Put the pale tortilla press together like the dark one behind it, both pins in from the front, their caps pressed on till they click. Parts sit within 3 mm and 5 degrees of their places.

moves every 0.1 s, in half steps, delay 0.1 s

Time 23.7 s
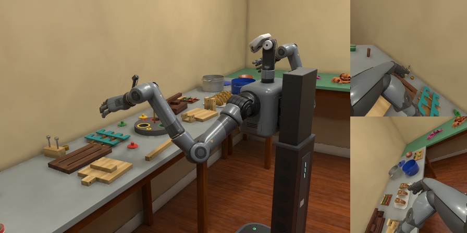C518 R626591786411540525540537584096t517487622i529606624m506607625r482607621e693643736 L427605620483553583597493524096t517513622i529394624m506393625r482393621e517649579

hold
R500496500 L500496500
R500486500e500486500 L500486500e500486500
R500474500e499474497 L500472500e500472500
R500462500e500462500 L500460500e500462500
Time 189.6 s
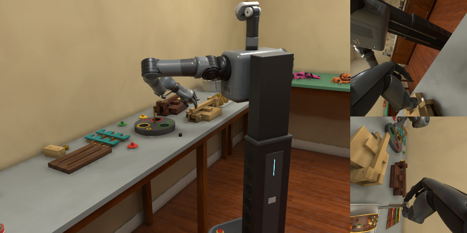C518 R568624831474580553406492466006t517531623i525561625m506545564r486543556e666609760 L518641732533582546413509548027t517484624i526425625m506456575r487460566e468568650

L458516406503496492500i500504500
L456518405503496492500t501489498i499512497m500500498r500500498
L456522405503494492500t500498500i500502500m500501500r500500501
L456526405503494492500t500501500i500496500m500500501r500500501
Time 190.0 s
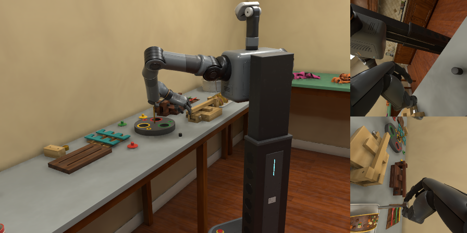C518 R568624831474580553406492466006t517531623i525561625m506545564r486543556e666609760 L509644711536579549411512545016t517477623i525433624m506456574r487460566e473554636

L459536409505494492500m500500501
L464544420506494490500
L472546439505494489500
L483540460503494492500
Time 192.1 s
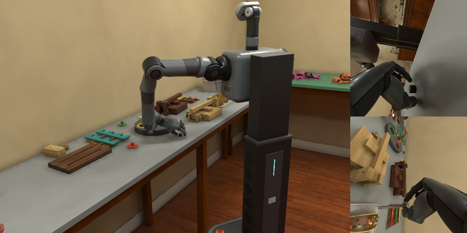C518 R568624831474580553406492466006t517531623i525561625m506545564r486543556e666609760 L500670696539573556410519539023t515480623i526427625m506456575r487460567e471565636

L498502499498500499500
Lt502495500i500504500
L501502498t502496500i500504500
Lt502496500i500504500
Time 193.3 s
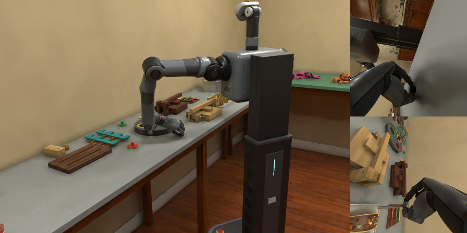C518 R568624831474580553406492466006t517531623i525561625m506545564r486543556e666609760 L500670696539573556410519539007t515471624i525439625m506456575r487460567e471566636

Lt502491498i499508497m500500497r500500497
Lt502488497i499511496
L501498498m500500497r500500497
Lt502492498i499508497m500500497r500500497
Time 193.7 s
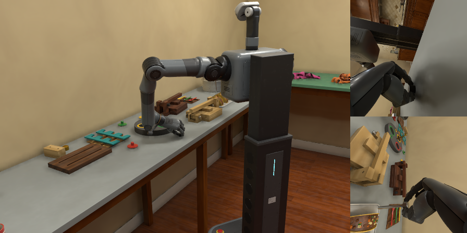C518 R568624831474580553406492466006t517531623i525561625m506545564r486543556e666609760 L500670696539573556410519539005t515470623i525440625m506456572r487460565e471566636

L498496499t502496499i500505498m500500497r500500497
L500494500m500500497r500500497
L500490500m500500497
L500486500r500499498
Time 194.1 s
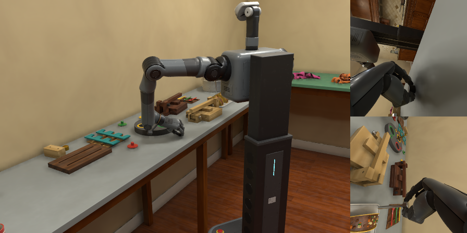C518 R568624831474580553406492466006t517531623i525561625m506545564r486543556e666609760 L500670696539573555410519539006t516470623i525440624m506456569r487460561e471565636

L500476500
L500470500
L500480500
hold
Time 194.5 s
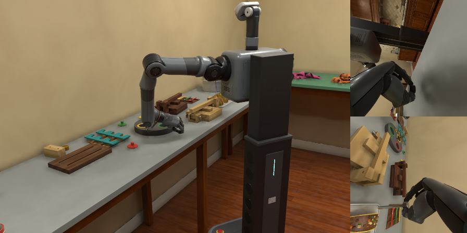C518 R568624831474580553406492466006t517531623i525561625m506545564r486543556e666609760 L500665696539573555410519539006t516470623i525440624m506456567r487459559e472561635

hold
L500500500
R500496500 L499496502
R500486500 L497482512492494497500
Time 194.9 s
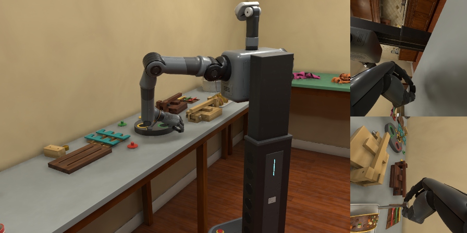C518 R568624831474580553406492466006t517531623i525561625m506545564r486543556e666609760 L500664696540573555410519539006t516470623i525440624m506456567r487459559e472560635

R501474498 L493464529483486496500
R501470498 L488446545477478495500
R502474501 L484434554473472494500
R502484501 L482428557468470494500
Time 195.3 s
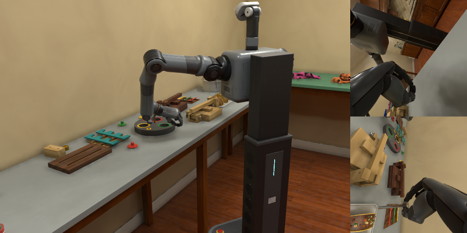C518 R568619831474580553406492467006t517531623i525561625m506545564r486543556e666608761 L498655703535579550407526524006t516470623i525440624m506456567r487459559e473557635

L481426559468470494500
L480426561469470492500
L482430557470470491500
L485444545475476494500
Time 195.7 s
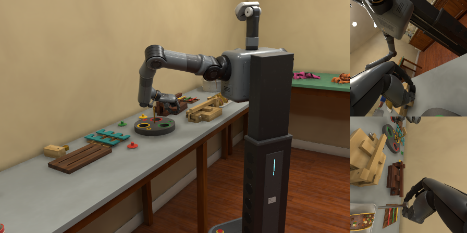C518 R568617831474580553406492467006t517531623i525561625m506545564r486543556e666607762 L494640716530588537406534496006t516470623i525440624m506456567r487459559e474552635

L489460531483482496500t500495499i500505499
L496480517492490497500
hold
hold
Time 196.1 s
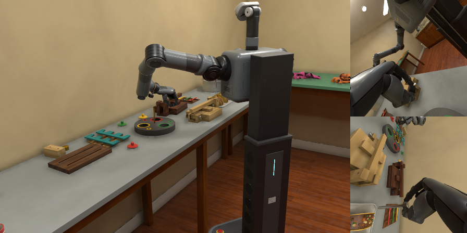C518 R568617831474580553406492467006t517531623i525561625m506545564r486543556e666607762 L492633721529591531408535482006t515470623i525440625m506456567r487459559e474551635

hold
hold
hold
R500500500
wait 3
B500500497
B500500486
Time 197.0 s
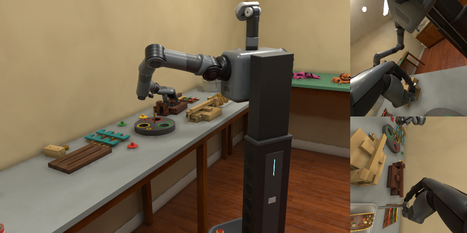C518 R568617831474580553406492467006t517531623i525561625m506545564r486543556e666607762 L492633721529591531408536482006t515470623i525440625m506456567r487459559e474551635

B500500471
R504500500 B500500454
R508500503 L504498505499502502500 B500500443
B500500434
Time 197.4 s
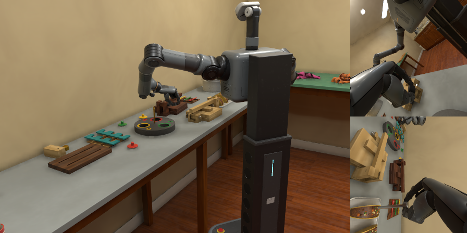C518 R580617833478580555404492473006t517531623i525561625m506545564r486543556e673607757 L496633728531590529407536489006t515470623i525440625m506456567r487459559e473551645

R504500500 B500500429
B500500427
B500500428
B500500433
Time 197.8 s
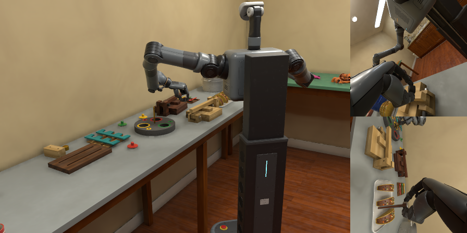C518 R617618833490580559401492494006t517531623i525561625m506545564r486543556e691607739 L512633749536591521407535509006t515470623i525440625m506456567r487459559e471551671

B500500440
B500500451
B500500464
R496498500 L497500498 B500500479
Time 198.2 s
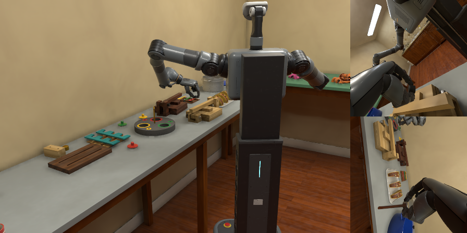C518 R648618827500580559401492512006t517531623i525561625m506545564r486543556e704607721 L530633763539591514410535526006t515470623i525440625m506456567r487459559e475551694

B500500493
R493498500 L495500497500498500500
hold
hold
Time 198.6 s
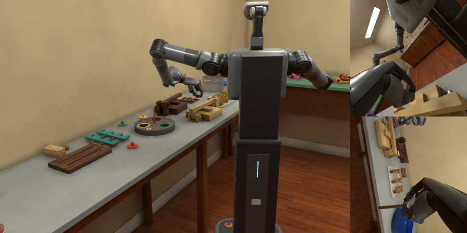C518 R653617825503580559402492516006t517531623i525561625m506545564r486543556e706607717 L533633765540591513411535529006t515470623i525440625m506456567r487459559e477551699

R503500499
hold
hold
hold
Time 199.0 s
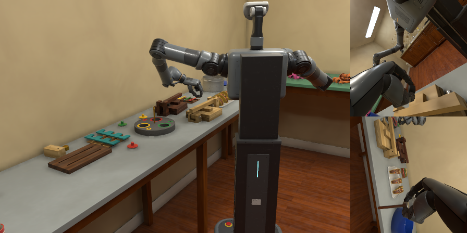C518 R653618825503580559402492516006t517531623i525561625m506545564r486543556e705607717 L533633765540591513411535528006t515470623i525440625m506456567r487459559e477551699

R492502495491508506500 L501504517489492498500
R480506490482516513500 L504510538479482496500
R471512486474522519500 L507514556471474493500
R468514484469528523500 L506518568467468493500
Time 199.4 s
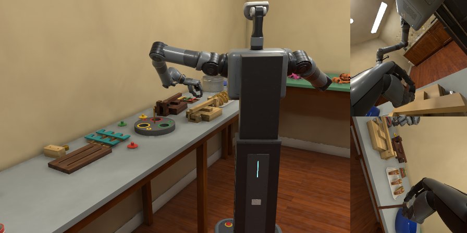C518 R650619823502585552404488525006t517531623i525561625m506545564r486543556e705608718 L534634770541591507409539517006t515470623i525440625m506456567r487459559e476555701

R467514481468530524500 L508518572464466493500t502494499i499506498
R470514481468530524500 L510518570462466492500t502493499i499507498m500499499
R470516481468532524500 L510518570462466492500t502492498i499509497m500499498r500499499
R467516481467532522500 L507520571462466492500t502491498i499510497r500499498
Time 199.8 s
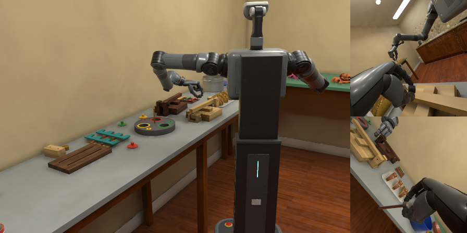C518 R643622818496595530416480550006t517531623i525561625m506545564r486543556e701611719 L535638785546588492412544482006t515470623i525440625m506456566r487459559e476568711

R467516481467532522500 L507520571464466493500t502490497i499511496m500500498
R469514482467534522500 L507520571463464495500t502489497i499512496
R470516481469534523500 L508518569464466493500
R470516481470534521500 L506518568464466493500m500500499r500500499
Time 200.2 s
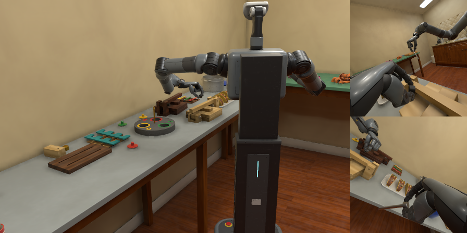C518 R636626814486599509435484574006t517531623i525561625m506545564r486543556e697614719 L537642801555581480423539449005t515469623i525441625m506455564r486458557e480578720

R470516481470534521500 L506520568464466493500
R470516481468536520500 L507520571462464492500
R471516479468536520500 L508520569462464492500
R471516479471536519500 L506518565466466494500
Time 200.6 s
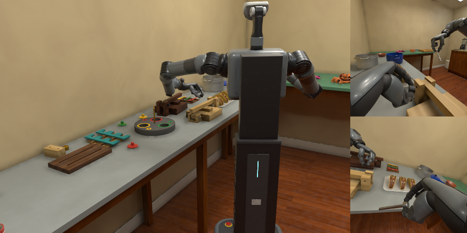C518 R629629809471595492459495591006t517531623i525561625m506545564r486543556e693619718 L539646815565571473442525422005t514469623i525441625m506455563r486458556e487585730

R469518478471538519500 L504516553472472496500
R469518478471538519500 L504512538478480498500
R469516478471538519500 L503506521t503491498i499510496
R469518478469538518500 L498502506497496501500t503492499i499509497
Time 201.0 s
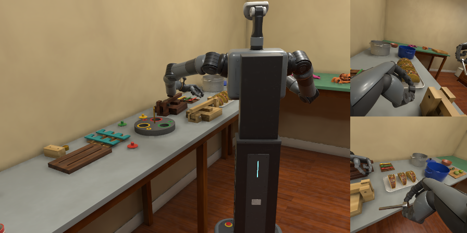C518 R621633804454587483486512598006t517531623i525561625m506545564r486543556e687625716 L540649826573563472457509410005t514469623i525441625m506455563r486458556e494590737

R469518478471538519500 L498498499t503496499i500505498
R470516476472538518500 Lm500500502r500500501
R470516476473540516500 Lr500500502
R470518476472540518500 Lm500500502
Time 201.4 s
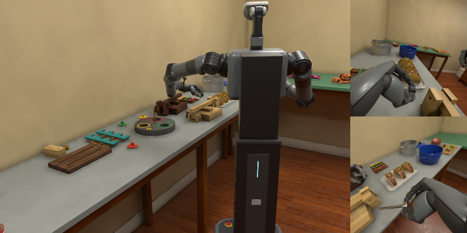C518 R614636799438577482512532594006t517531623i525561625m506545564r486543556e681630713 L540649826573563473458509410006t516470623i525440625m506455564r486458557e494590737

R470520476472540518500 L500500500
R469518475472540518500
R469518475473540516500
R469518475473540516500e477514480
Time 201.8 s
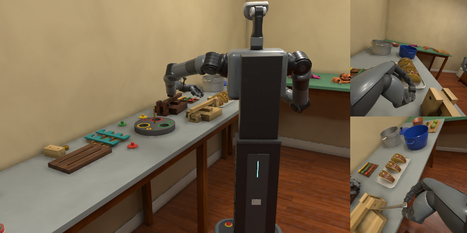C518 R607640794425565488533553578006t517531623i525561625m506545564r486543556e673636708 L540649826573563473458509410006t516470623i525440625m506455566r487458558e494590737

R467516474473540516500e491508485
R469516475473540516500e494506487
R469518475474540514500e491508487
R469518475474538514500e493506488
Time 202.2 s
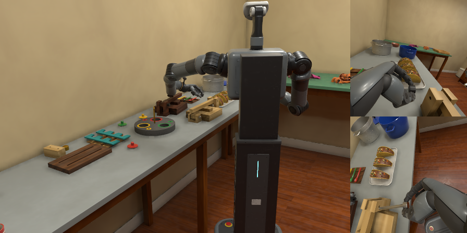C518 R600644789416555502547570553006t517531623i525561625m506545564r486543556e669638704 L540649826573563473458509410006t516470623i525440625m506455566r487458558e494590737

R472512480480532513500e502502494
R481508485485524509500e507498500
R491504492492514505500e506498502 Lt500495499m500500501r500501501
hold
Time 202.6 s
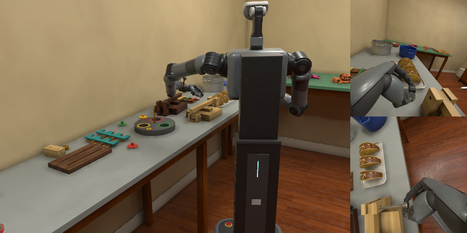C518 R595646785414550513551580532006t517531623i525561625m506545564r486543556e669639702 L540649826573563473458509410006t516470623i525440625m506455566r487458558e494590737

hold
hold
R496520500502500501500
R492540497502500504500
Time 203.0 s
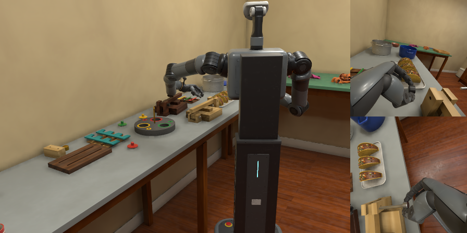C518 R595647786414549514551580532006t517531623i525561625m506545564r486543556e669639702 L540649826573563473458509410006t515470623i525440624m506455567r487459559e494590737

R489550498502500504500
R487548501502500504500
R484528506
R483512508502500501500
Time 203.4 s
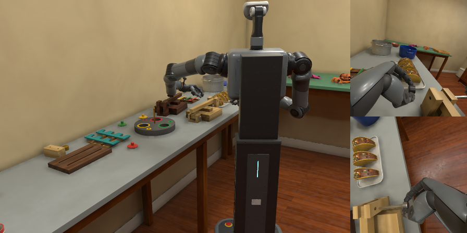C518 R592657785413547515549581532006t517531623i525561625m506545564r486543556e669640698 L540649826573563473458509410006t515470623i525440624m506455567r487459559e494590737

R488502507
hold
hold
hold
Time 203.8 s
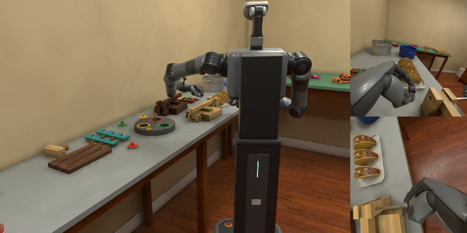C518 R590658787413547515549581533006t517531623i525561625m506545564r486543556e667640699 L540649826573563473458509410006t515470623i525440624m506455567r487459559e494590737

R499496502500504500500
R495494504
R491494503500504500500e504496512
R490498505e511494516
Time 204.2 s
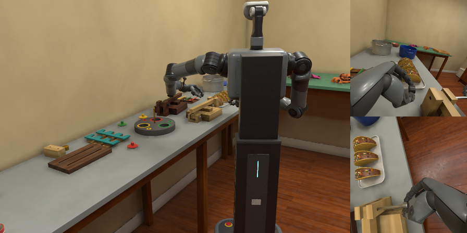C518 R589657787413547517549581532006t517531623i525561625m506545564r486543556e666640699 L540649826573563473458509410006t515470623i525440624m506455567r487459559e494590737

R491500506e511492516
R492500505e509492515
R495498504e508496510
hold
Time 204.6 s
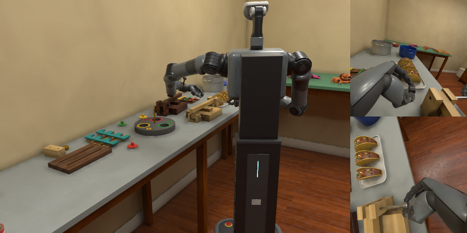C518 R587657789413547518550581532006t517531623i525561625m506545564r486543556e668639703 L540649826573563473458509410006t515470623i525440624m506455567r487459559e494589737

hold
hold
R495500504501498503500
R487502509502498504500
R484502511
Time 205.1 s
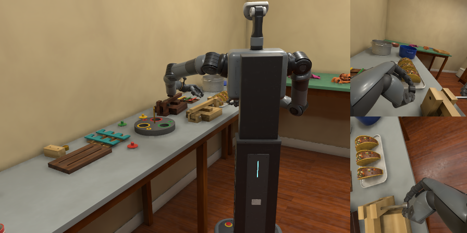C518 R586657789413546517549581532006t517531623i525561625m506545564r486543556e669638704 L540649826573563473458509410006t515470623i525440624m506455567r487459559e494590737

R482500513
R479498515e497488527
R476500515e506482535
R475500517e500484533
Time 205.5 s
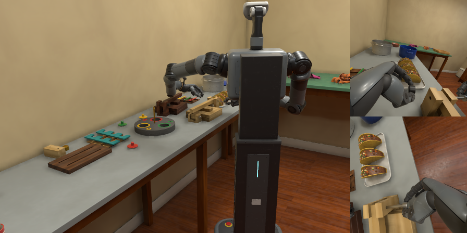C518 R582657792412545518548581533006t517531623i525561624m506545564r486543556e667637707 L540649826573563473458509410006t515470623i525440624m506455567r487459559e494590737

R474500519e496482533
R472500518e496480536
R472500518e491482532
R474500519
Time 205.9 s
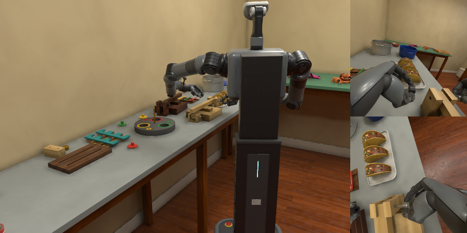C518 R577657797413545518549581533006t517530623i525560624m506545564r486543556e666633715 L540649826573563473458509410006t515470623i525440624m506455567r487459559e494589737

R476500515
R485502509
hold
hold
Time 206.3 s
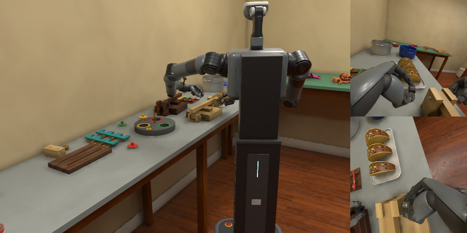C518 R573657799413545518548581533006t517530623i525560624m506545564r486543556e663631718 L540649826573563473458509410006t515470623i525440624m506455567r487459559e494590737

hold
Rt501506499i499494498
Rt499500500i500500501
Rt500499500i500501500
Rt500499500i500502500
Rt500498499i500502499
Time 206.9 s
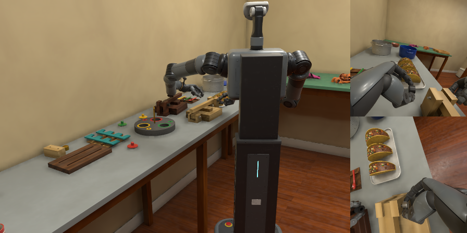C518 R573657799413545518548581533008t516529624i525562625m506545564r486543556e663631718 L540649826573563473458509410006t515470623i525440624m506455567r487459559e494590737

Rt500497500i500503500
Rt501495500i501505500m500499504r500499504
Ri501505500m500500506r500499505
Ri500504500m500500506r500499505
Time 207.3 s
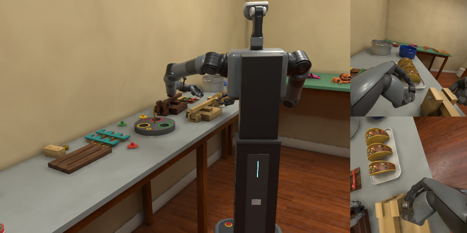C518 R572658799413545518548581533014t517525623i525566625m506544566r487542558e663631718 L540649826573563473458509410006t515470623i525440624m506455567r487459559e494590737

Rt500499500m500500506r500499505
R501496503m500500505r500499505 L506506490501498498500
R504492505m500499504r500499504 L516516472504492498500
R507488507 L521522464503490499500
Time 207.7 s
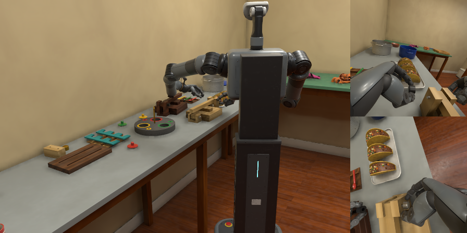C518 R573657800413545518548581533017t517523623i525569624m506544573r487541565e663631718 L541650825573563474460510409006t515470623i525440624m506455567r487459559e494590737

R512484508m500500501 L522522469
R517484504 L517518480
R519492496
R516496486t500505500i499497500
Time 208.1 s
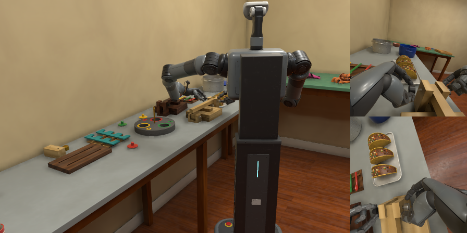C518 R575654801413545518549581533017t517523624i525569624m506544575r487541566e664631719 L545654819574563477463510408006t515470623i525440624m506455567r487459559e489590731

R507496478
R496496476t500505500i500497500
R490500479t500504500i500496500
R487502487t500504500
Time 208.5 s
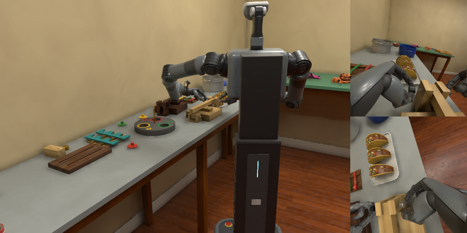C518 R576653796413545518549581533010t517528623i525565625m506544575r487541566e666632717 L545654819574563477463510408006t515470623i525440624m506455567r487459559e489590731

R487504494i500496500
R489504502i500499500
R491502503t501505499i500495499m500500499r500500499
R493500503t501510497i499491497m500500497r500500497
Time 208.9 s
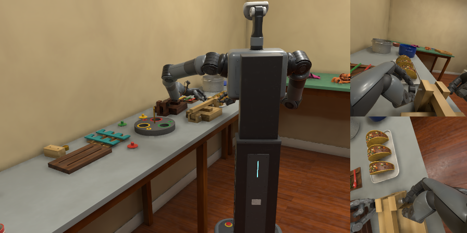C518 R574654796413545518549581533005t517531624i525562625m506544575r487541566e665633716 L545654819574563477463510408006t515470623i525440624m506455567r487459559e489590731

Rt501511497i499490497
Ri499492497m500500497r500500497
Rm500500497r500500497
Rt499491502i501508503m500500503r500500504
hold
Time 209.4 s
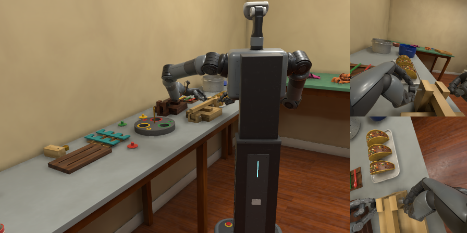C518 R573654796413545518549581533000t518541621i524553622m506544571r487541562e664632717 L545654819574563477463510408006t515470623i525440624m506455567r487459559e489590731

Ri501509503r500500504 L501500498
Rt500497501i501507502 L506502499501498498500
Rm500500501 L509504497
Ri500504502 L510502492
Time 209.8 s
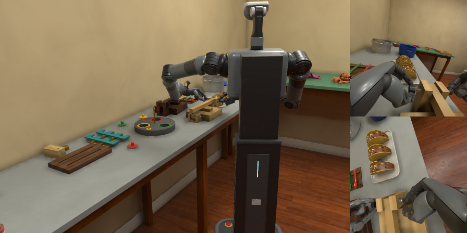C518 R573654796413545518549581533003t517532623i525560624m506544574r487540567e664632716 L546654819575563478463511408006t515470623i525440624m506455567r487459559e489590730

L510500492
Ri500503501 L510500492498500499500
L510502495
hold
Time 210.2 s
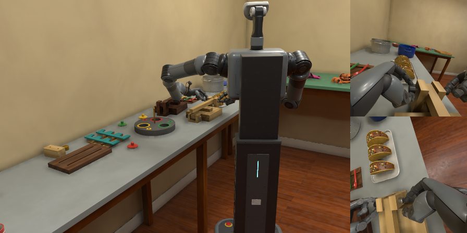C518 R573654796413545518549581533004t517532623i525562626m506544575r487540567e664632716 L548654817575562478464511407006t515470623i525440624m506455567r487459559e488590729

hold
L500500500
Ri500502500
Lt502496499i500504499
Ri500501500 Lt501499500i500501500
Lt500501500i500499500
